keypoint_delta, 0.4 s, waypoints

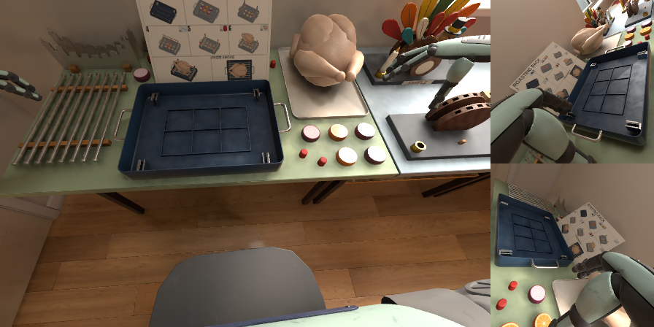R 327 260 302, -19 98 -7, -72 -9 69, 81, tips 13 -10 103, 18 89 104, 3 90 105. L -400 259 228, 19 98 -2, -56 9 -83, 81, tips 13 10 103, 18 -89 104, 3 -90 105. Base. Head -6 50. Camera 514, 2 88 47, 100 -2 0

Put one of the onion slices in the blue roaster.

R496500502501500499501501499t500500500i500500500 L496502502501501499501501499 B544587391
